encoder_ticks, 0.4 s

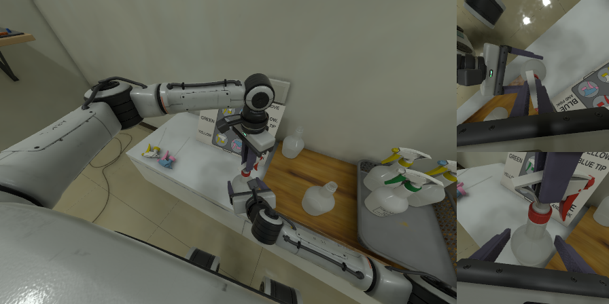R joints 37 19 -84 106 -10 -64 67, 466 69 457, 72 37 -59, 45 -89 0, 106. L joints 83 22 -84 93 84 -94 -150, 461 65 582, 0 0 -100, 65 76 0, 15. Torso joints 31. Base. Camera 145 25 999, 63 21 -74, 32 -95 0
2468,2262,1097,3251,1935,1318,2815,106,2993,2304,1095,3111,3003,981,339,15,31,0,0,2048

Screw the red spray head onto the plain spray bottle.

2543,2252,1137,3317,2111,1210,2738,106,2983,2304,1108,3112,2994,973,841,0,31,0,0,2048
